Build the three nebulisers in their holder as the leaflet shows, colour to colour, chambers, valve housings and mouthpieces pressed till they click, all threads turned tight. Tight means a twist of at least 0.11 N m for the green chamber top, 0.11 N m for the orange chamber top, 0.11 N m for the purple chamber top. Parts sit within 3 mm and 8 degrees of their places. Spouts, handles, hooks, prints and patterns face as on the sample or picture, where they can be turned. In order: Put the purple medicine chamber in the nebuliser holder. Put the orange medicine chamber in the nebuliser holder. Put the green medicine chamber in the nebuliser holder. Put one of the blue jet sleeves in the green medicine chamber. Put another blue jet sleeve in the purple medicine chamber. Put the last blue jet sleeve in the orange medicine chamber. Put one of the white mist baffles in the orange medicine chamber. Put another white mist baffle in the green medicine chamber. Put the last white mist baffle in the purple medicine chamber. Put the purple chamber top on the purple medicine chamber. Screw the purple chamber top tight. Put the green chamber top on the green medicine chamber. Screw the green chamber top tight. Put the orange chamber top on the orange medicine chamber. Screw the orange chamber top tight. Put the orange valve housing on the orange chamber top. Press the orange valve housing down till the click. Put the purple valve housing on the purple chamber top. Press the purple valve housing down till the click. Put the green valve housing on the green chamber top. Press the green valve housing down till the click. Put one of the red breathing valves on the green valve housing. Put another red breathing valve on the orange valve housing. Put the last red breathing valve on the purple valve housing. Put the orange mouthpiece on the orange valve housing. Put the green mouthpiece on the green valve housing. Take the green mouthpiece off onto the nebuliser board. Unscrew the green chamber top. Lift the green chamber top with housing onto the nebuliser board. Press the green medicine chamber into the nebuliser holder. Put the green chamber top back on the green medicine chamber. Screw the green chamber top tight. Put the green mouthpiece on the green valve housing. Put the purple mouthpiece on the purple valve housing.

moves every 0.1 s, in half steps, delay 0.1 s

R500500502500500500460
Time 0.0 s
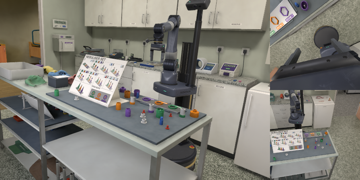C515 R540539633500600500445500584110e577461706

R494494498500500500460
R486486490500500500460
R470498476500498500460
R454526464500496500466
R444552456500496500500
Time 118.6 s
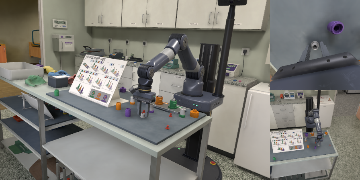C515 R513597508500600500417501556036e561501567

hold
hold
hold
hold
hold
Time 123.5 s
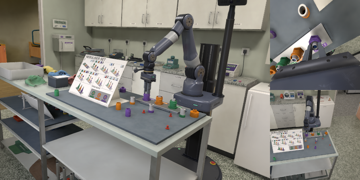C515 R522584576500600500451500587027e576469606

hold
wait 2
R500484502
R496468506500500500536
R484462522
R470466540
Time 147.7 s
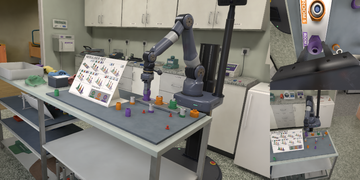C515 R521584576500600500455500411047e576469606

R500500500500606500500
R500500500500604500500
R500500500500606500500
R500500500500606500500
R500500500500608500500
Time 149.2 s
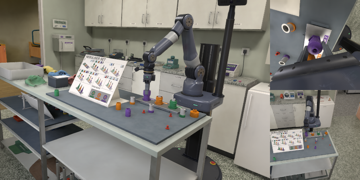C515 R522585576500600500520500598047e576469606

R500500502500604500500
R500500502500606500500
R500500502500606500500
R500500502500606500500
R500500502500604500500
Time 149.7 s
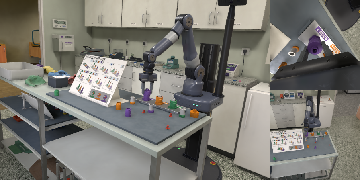C515 R522585576500600499596500529047e575469606

R500500502502606500500
R500500502502604500500
R500500502500586500500
R500500500500566500500
R500500500500540500500
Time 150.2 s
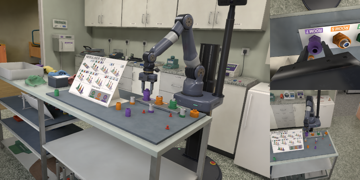C515 R521585576500600499583499445047e575469606

R500500502500520500510
R500500502500508500507
hold
hold
R502498500500494500500
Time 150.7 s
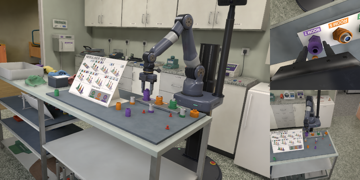C515 R521585576500600500574500433054e575469606

R502498500500476500500
R500498500500452500500
R500500500500426500500
R500500502498408500500
R500500502498402500500
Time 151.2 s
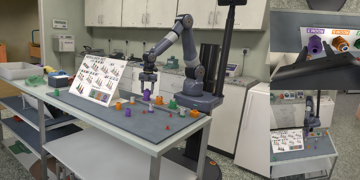C515 R521585576500600500596500471054e575469606

R500498502500400500500
R502498500500400500500
R502500500500398500500
R500500502500398500500
R500500502500398500500
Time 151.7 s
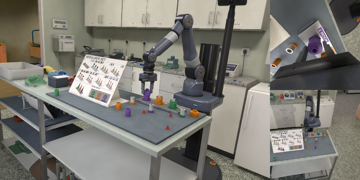C515 R522585576500600500580500560054e575469606

R500498500500398500500
R500498500500396500500
R500500500500396500500
R500500502500400500500
R502500502500400500500
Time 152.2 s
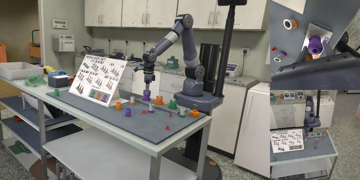C515 R521585576500600500497500600054e575469606

R502498502500398500500
R500498500500398500500
R500500500500398500500
R500500502500398500500
R502500502500400500500
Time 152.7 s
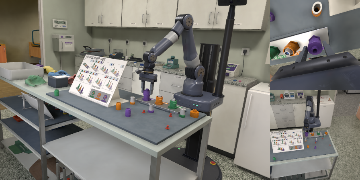C515 R521585576500600500417500555054e576469606

R500498500500416500500
R500498500500438500500
R500500502500466500500
hold
hold
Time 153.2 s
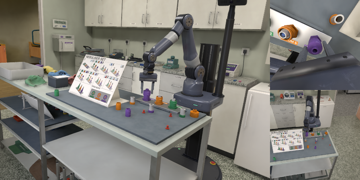C515 R521585576500600500400500501054e576469606

hold
R502498500
R502498500500500500497
R500500500500500500496
R500500500
R500500500500500500497
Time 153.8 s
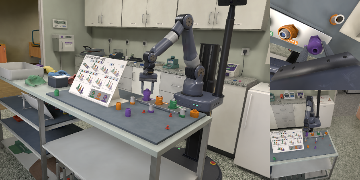C515 R521585576500600500400500501050e576469606

hold
R500498500500500500497
hold
hold
R500498502500500500496
R500498502500500500509
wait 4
R500500502500522500507
R500500502500548500500
R500500502500574500500
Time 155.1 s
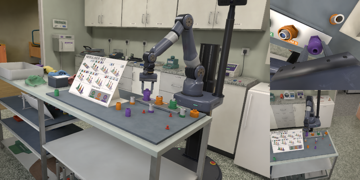C515 R522585576500600500400500502047e575469606

R500500502500590500500
R500502502500596500500
R500502500500596500500
R502502500500586500500
R502502500500574500500
